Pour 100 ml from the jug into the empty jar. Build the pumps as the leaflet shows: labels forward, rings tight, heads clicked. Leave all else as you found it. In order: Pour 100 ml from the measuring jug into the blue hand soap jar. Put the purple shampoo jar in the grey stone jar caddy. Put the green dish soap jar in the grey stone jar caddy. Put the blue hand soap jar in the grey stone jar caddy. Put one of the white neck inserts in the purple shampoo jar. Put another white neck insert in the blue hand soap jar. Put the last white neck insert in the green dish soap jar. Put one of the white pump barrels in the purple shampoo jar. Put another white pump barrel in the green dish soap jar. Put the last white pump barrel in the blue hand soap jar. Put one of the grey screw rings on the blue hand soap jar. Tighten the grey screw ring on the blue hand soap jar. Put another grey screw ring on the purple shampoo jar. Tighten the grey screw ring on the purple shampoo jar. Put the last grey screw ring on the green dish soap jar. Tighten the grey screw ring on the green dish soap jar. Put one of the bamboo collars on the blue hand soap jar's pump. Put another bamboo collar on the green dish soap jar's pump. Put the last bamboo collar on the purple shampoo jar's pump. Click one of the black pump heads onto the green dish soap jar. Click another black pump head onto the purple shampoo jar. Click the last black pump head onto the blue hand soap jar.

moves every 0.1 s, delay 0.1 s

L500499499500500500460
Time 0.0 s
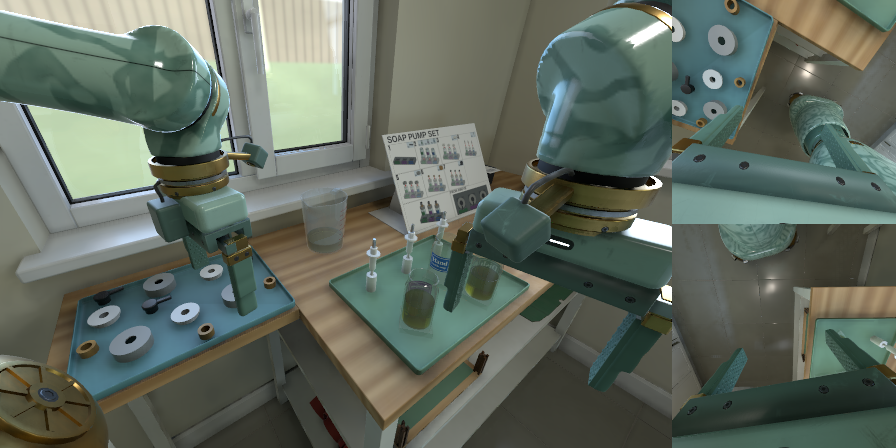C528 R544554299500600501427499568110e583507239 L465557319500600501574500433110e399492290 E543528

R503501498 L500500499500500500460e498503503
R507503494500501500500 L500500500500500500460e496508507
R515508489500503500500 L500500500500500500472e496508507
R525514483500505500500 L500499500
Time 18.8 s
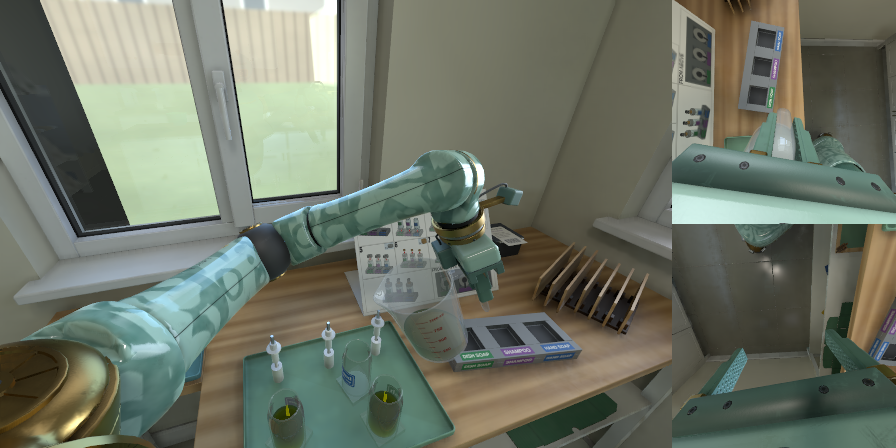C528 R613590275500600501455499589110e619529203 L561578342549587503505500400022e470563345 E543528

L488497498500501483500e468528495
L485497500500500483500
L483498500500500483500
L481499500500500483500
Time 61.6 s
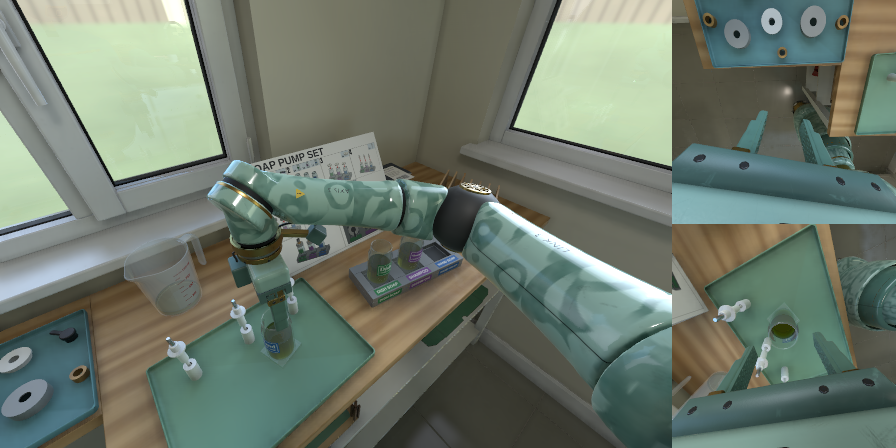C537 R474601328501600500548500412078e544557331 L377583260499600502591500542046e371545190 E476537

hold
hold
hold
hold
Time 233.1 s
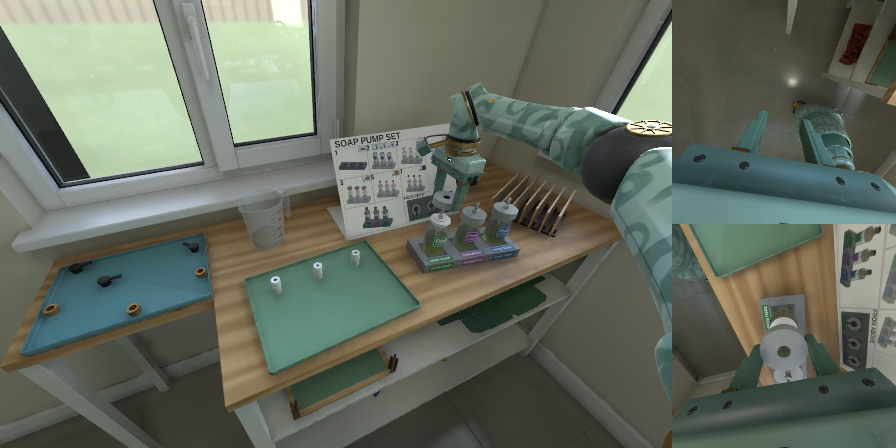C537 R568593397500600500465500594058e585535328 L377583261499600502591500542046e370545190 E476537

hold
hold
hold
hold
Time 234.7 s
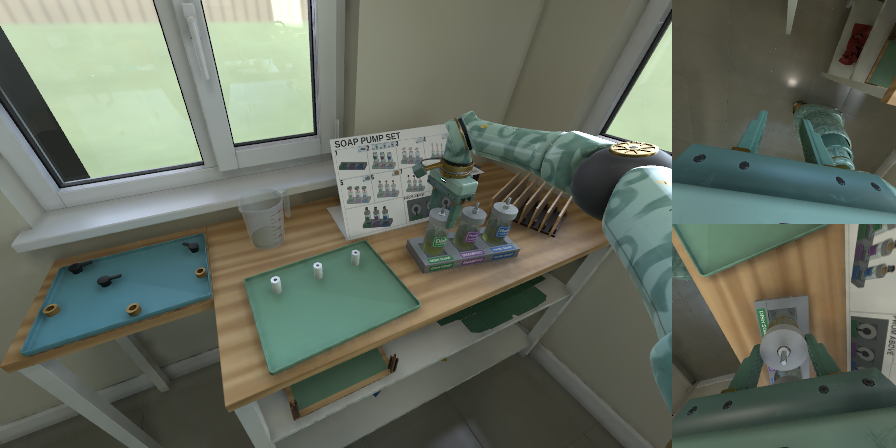C537 R568605397500600501465499594058e586541328 L377583261499600502591500542046e370545190 E476537

R500501499
hold
hold
hold
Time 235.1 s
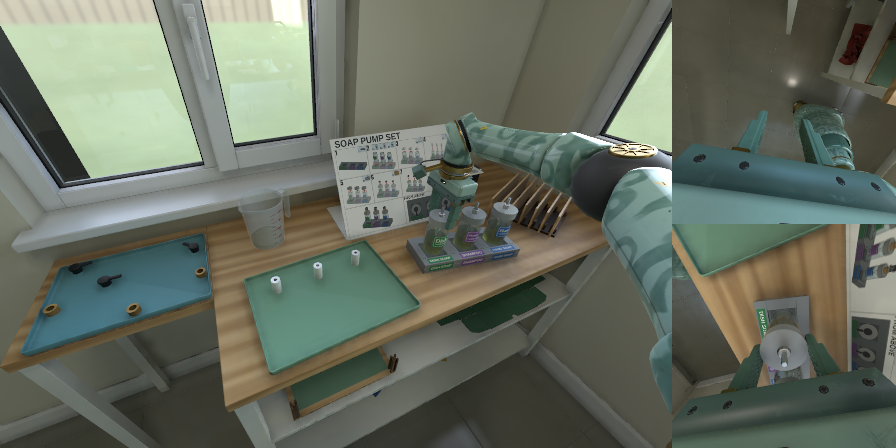C537 R568606397500600501465499594058e586541328 L377584261499600502591500542046e370545190 E476537

hold
R500501500500522500500
R500501500500544500500
R500501500500553500500
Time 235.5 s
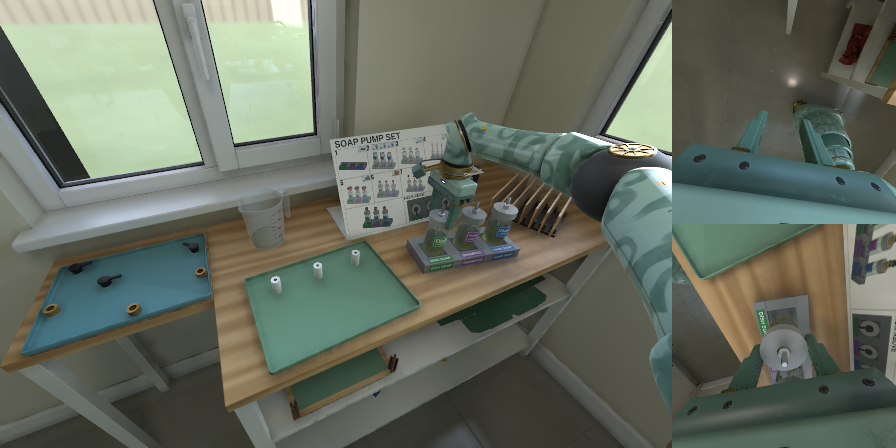C537 R568606397501600501477499597058e585541328 L377584261499600502591500542046e370545190 E476537

R501501500501554500500
R500501500500554499500
R500501500500554499500
R500502500500555499500
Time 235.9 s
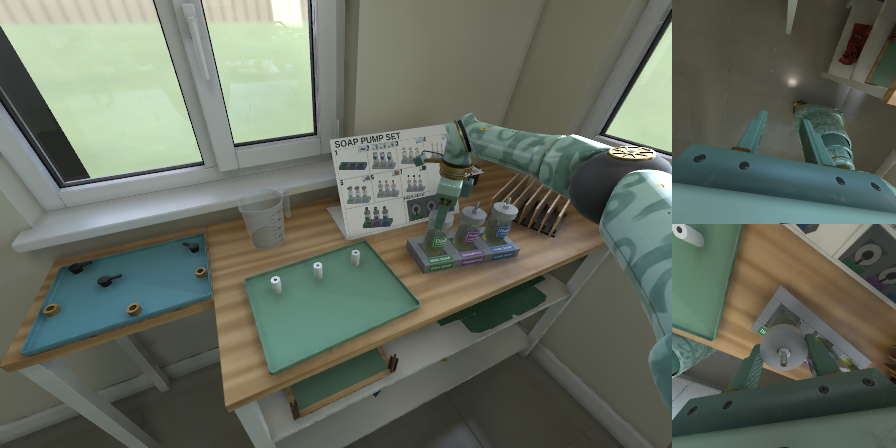C537 R568606397501600500552500585058e585542328 L377583261499600502591500542046e370545190 E476537

R501502500500554500500
R501502500500555500500
R501502500500555499500
R501502500500554499500
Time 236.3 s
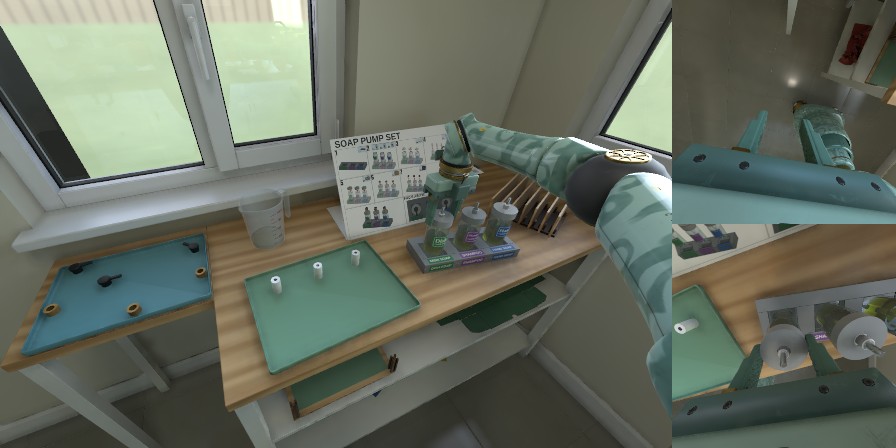C537 R568606397500600500598500521058e585543328 L377584261499600502591500542046e370545190 E476537

R501502500500554500500
R501502500499555500500
R500502500499555500500
R500502499499554500500
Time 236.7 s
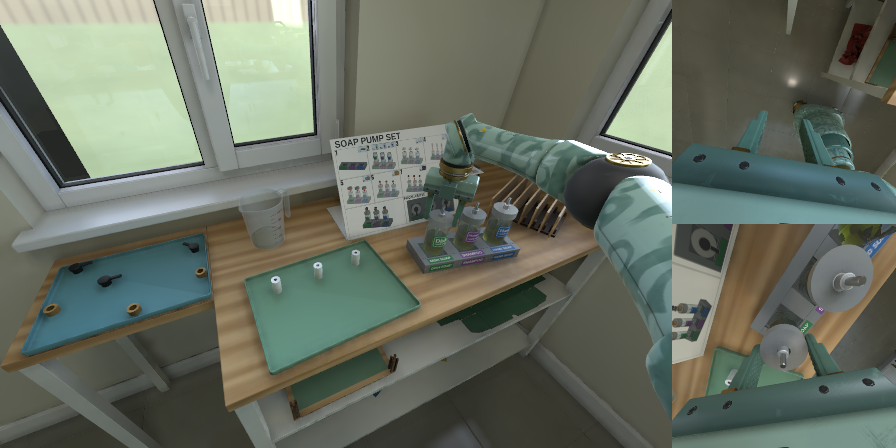C537 R568606397500600499583500445058e585544328 L377584261499600502591500542046e370545190 E476537

R500502499500554500500
R501502499499554500500
R501502500499554501500
R500502500499555500500
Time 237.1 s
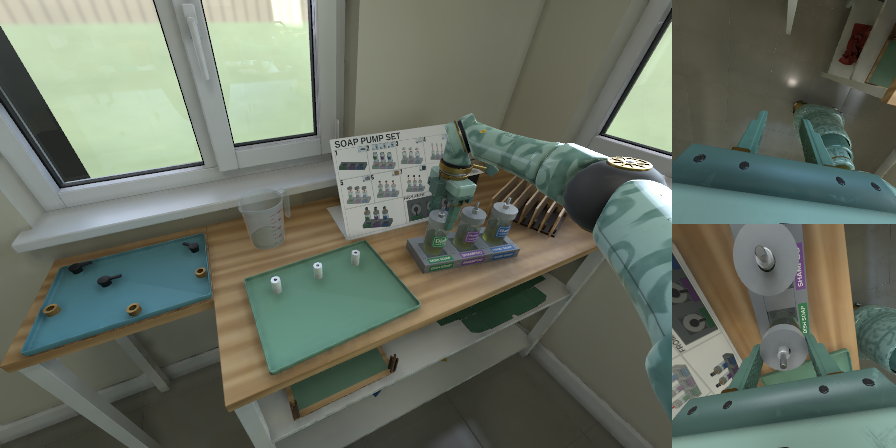C537 R568606397500600500519500402058e586545328 L377584261499600502591500542046e370545190 E476537

R500502500499555500500
R500502499500555501500
R500502499500555501500
R500502500499554501500
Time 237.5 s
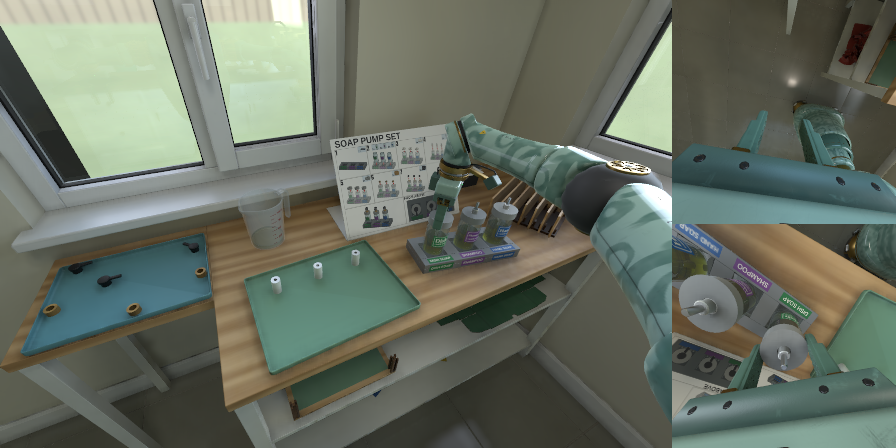C537 R568606397500600500442500418058e586547328 L377584261499600502591500542046e370545190 E476537

R500502500499550501500
R500502499500532501500
hold
hold
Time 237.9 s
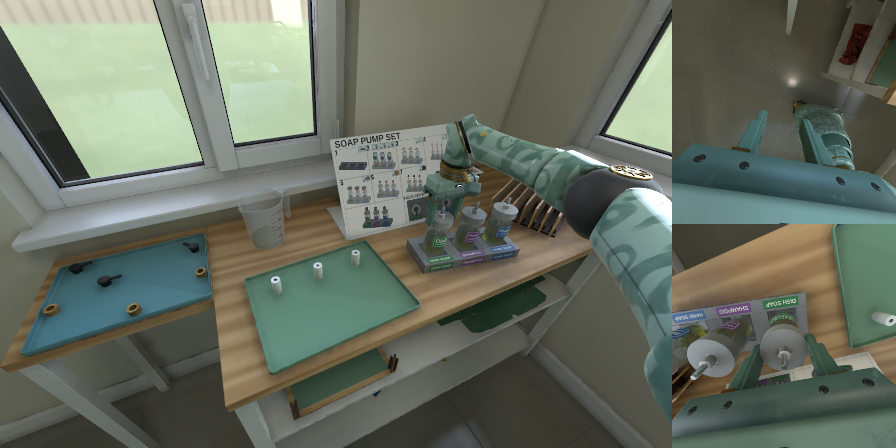C537 R568607397500600501404500471058e586548328 L377584261499600502591500542046e370545190 E476537

hold
hold
hold
hold
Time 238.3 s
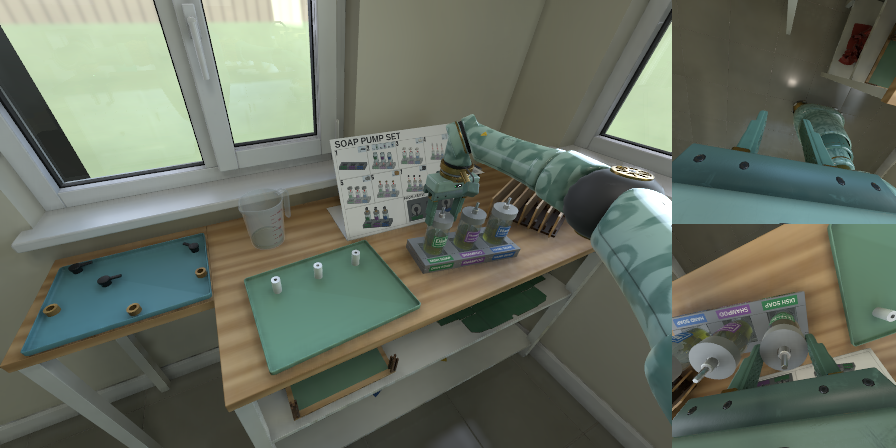C537 R568607397500600501404500473058e587548327 L377584261499600502591500542046e370545190 E476537

hold
hold
hold
hold
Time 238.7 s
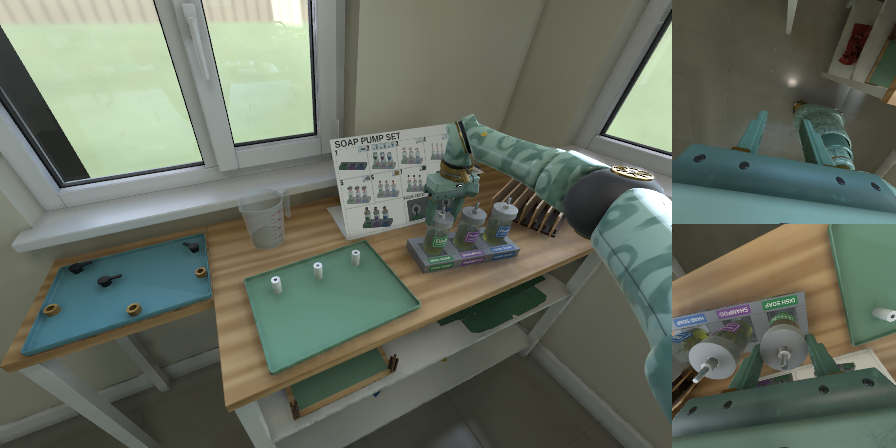C537 R568607397500600501404500473058e587548327 L377584261499600502591500542046e370545190 E476537

hold
hold
R500500500500500500500
hold
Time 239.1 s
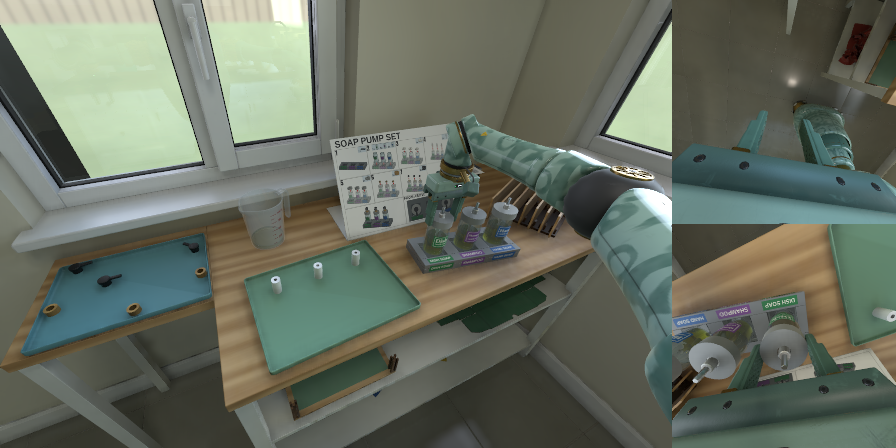C537 R568607397500600501404500473058e587548327 L377584261499600502591500542046e370545190 E476537

hold
hold
hold
R500500500500500500513
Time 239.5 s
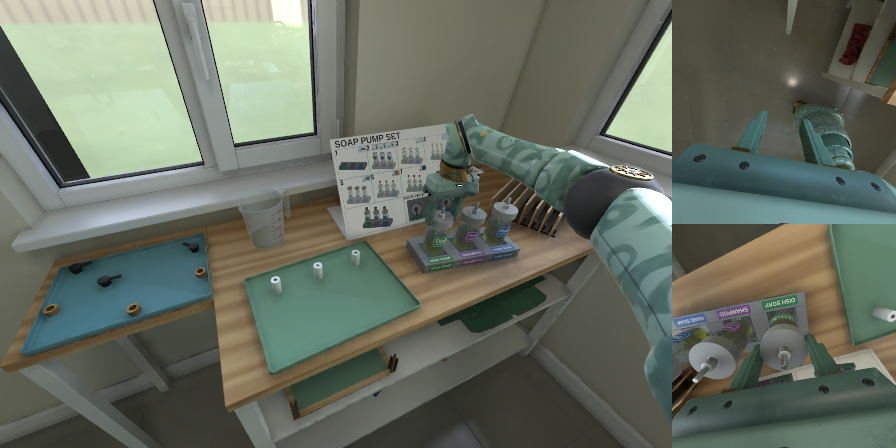C537 R568607397500600501404500473058e586548327 L377583261499600502591500542046e370545190 E476537

hold
hold
hold
R500500499500491501500
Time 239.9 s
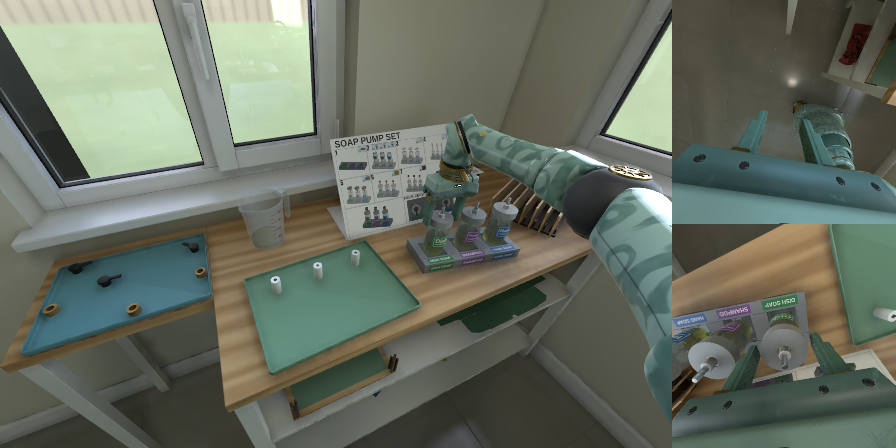C537 R568607397500600501404500473071e586548327 L377583261499600502591500542046e370545190 E476537

R500501499500471501500
R500501499500455501500
R500500500500449500500
R500500500500448500500
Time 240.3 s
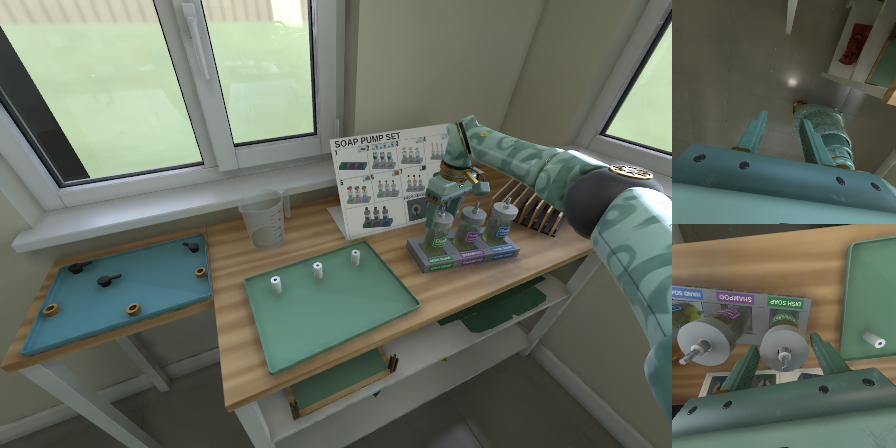C537 R568607397499600500420499439071e586548327 L377583261499600502591500542046e370545190 E476537

R500499499500448500500
R501499499500448500500
R501499499500448500500
R500500500500449501500
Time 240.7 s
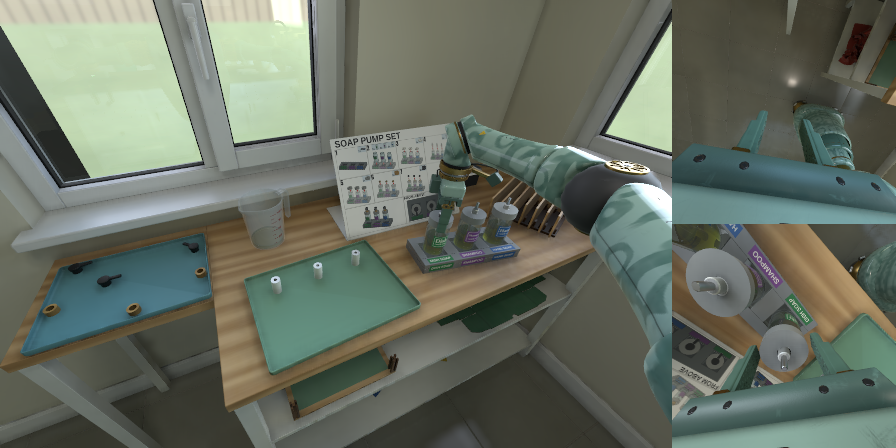C537 R568607397499600499486499401071e585546328 L377583261499600502591500542046e370545190 E476537

R500500500500449501500
R500499500501448500500
R501499500501448500500
R501499499500448500500
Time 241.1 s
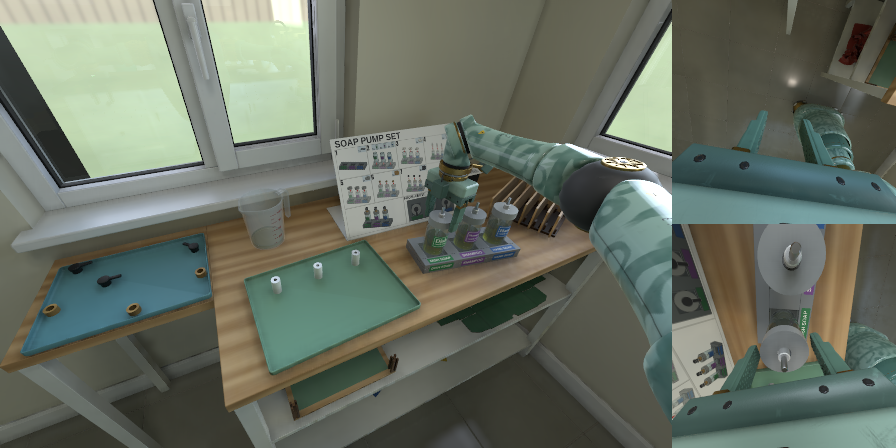C537 R568607397500600499559499419071e585545328 L377583261499600502591500542046e370545190 E476537

R500500499500448500500
R500499500500448501500
R501499500500449501500
R500499500500449500500
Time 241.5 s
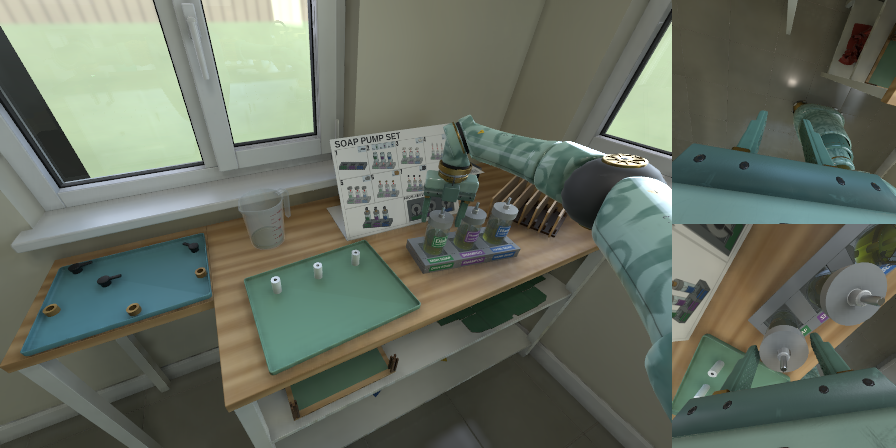C537 R568607397501600499599499483071e585544328 L377584261499600502591500542046e370545190 E476537

R500500500501449500500
R500500500501448500500
R501499499500448500500
R501499499500448500500
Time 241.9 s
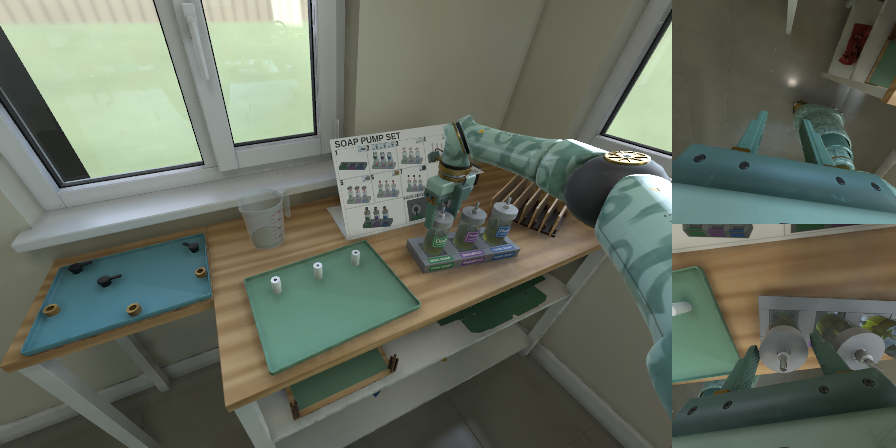C537 R568607397501600500583499556071e585543328 L377584261499600502591500542046e370545190 E476537

R500499500500448501500
R500500500500449500500
R500500500500448500500
R500499500500448500500
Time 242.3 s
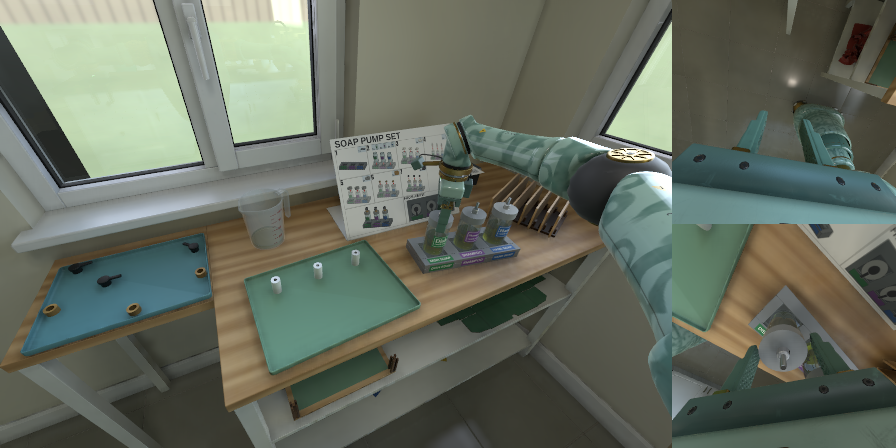C537 R568607397501600501520499598071e586542328 L377583261499600502591500542046e370545190 E476537

R500499500500448500500
R500499499500448500500
R500500499500448501500
R501500500500458500500
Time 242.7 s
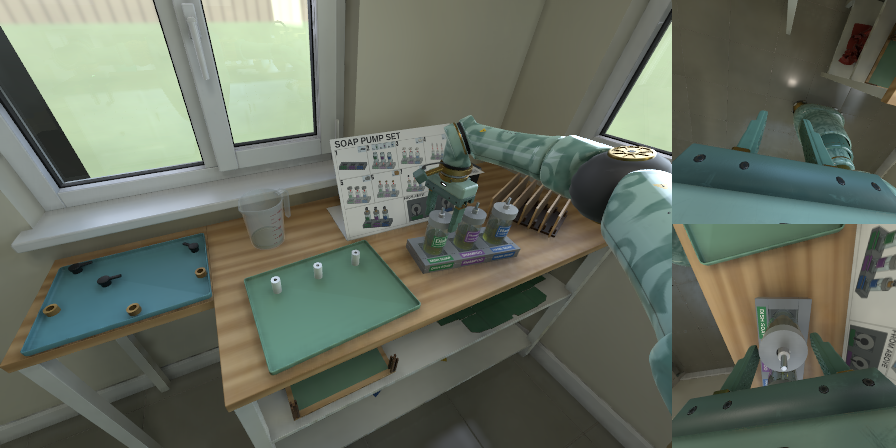C537 R568607397500600501446499584071e586542328 L377583261499600502591500542046e370545190 E476537

R501500500500478500500
hold
hold
R500499499500500500500
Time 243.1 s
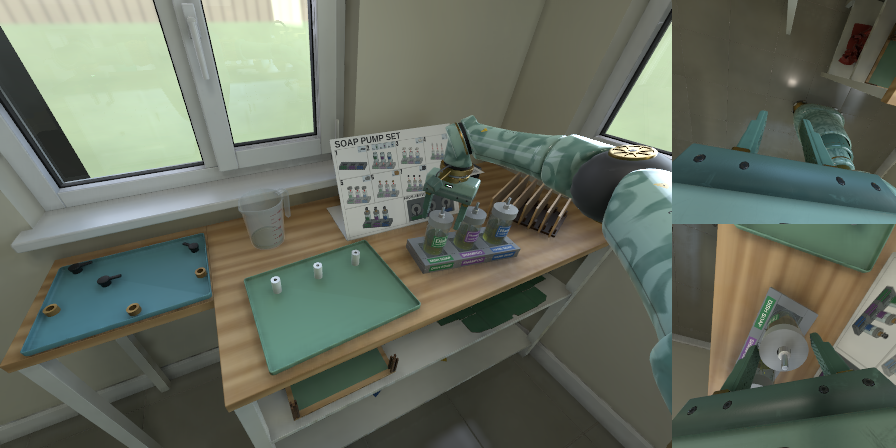C537 R568607397500600501418499557071e586542328 L377584261499600502591500542046e370545190 E476537

hold
hold
R500500500500500500460
R500500500500500500460
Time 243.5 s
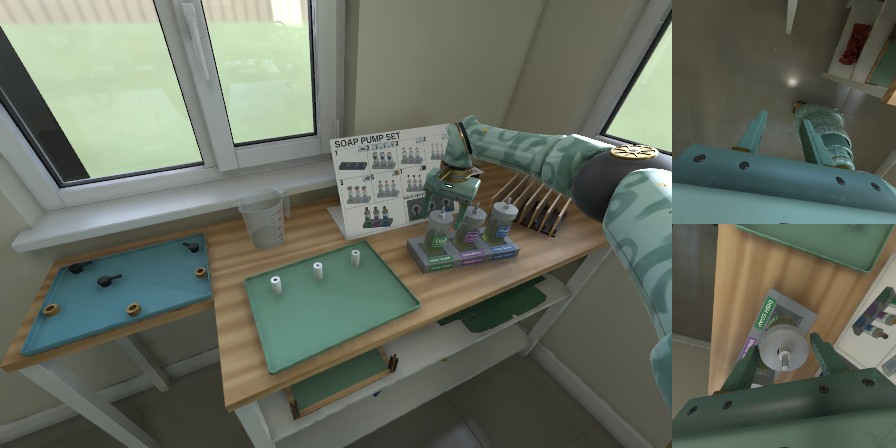C537 R568607397500600501418499557071e586541328 L377583261499600502591500542046e370545190 E476537

R500500499500500500460
R500500499500500500490
R500500500500500500490
R500500500500500500490
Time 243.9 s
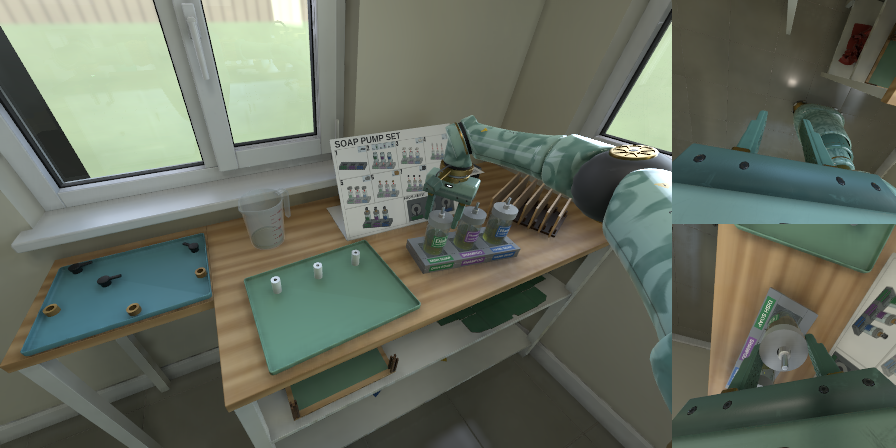C537 R568607397500600501418499557057e586541328 L377584261499600502591500542046e370545190 E476537

hold
hold
hold
hold
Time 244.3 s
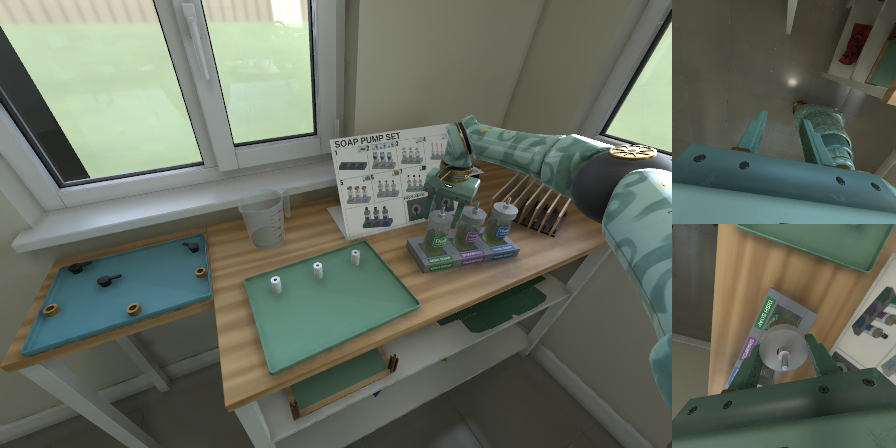C537 R568607398500600501418499557057e586542328 L377583261499600502591500542046e370545190 E476537

hold
hold
R500500499500522500500
R500500499500543500500
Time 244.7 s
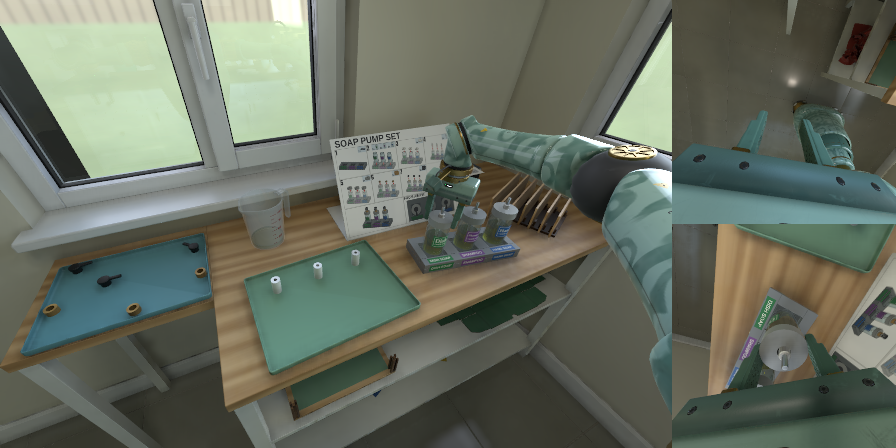C537 R568607398500600501418499557057e586542328 L377583261499600502591500542046e370545190 E476537

R500500500499552500500
R500500500499552500500
R500500499500552500500
R500500499500552500500
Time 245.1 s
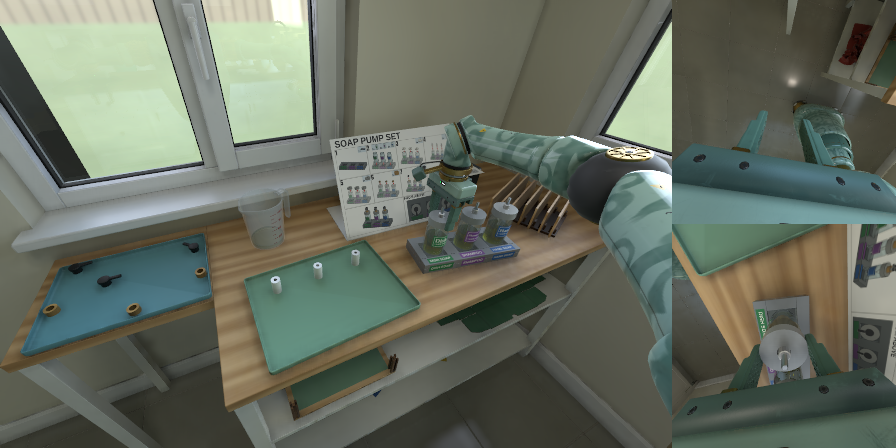C537 R568607398501600501474499597057e585542328 L377583261499600502591500542046e370545190 E476537

R500500499500552500500
R500500500500551500500
R500500500500552500500
R500500500500552500500
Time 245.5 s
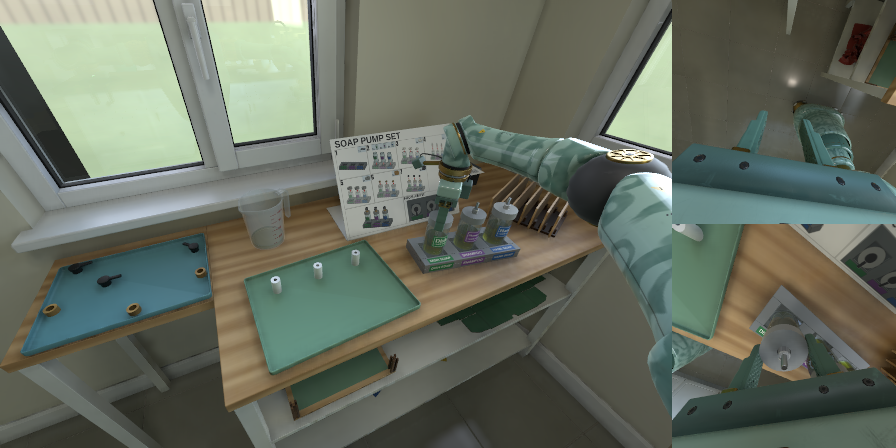C537 R568607397501600501540499592057e585543328 L377583261499600502591500542046e370545190 E476537

R500500500500552500500
R500500500500553500500
R500500500500552500500
R500500500500552500500
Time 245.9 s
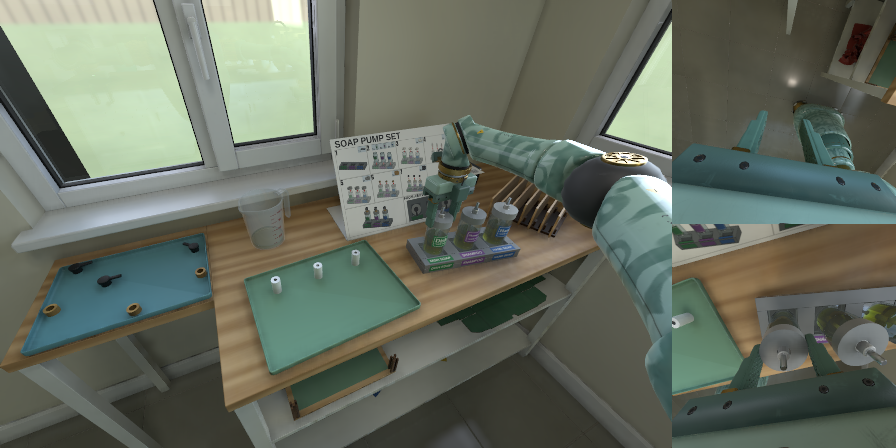C537 R568607397501600499593499537057e585544328 L377583261499600502591500542046e370545190 E476537

R500500500501552500500
R500500500501552500500
R500500500500552500500
R500500500500552500500
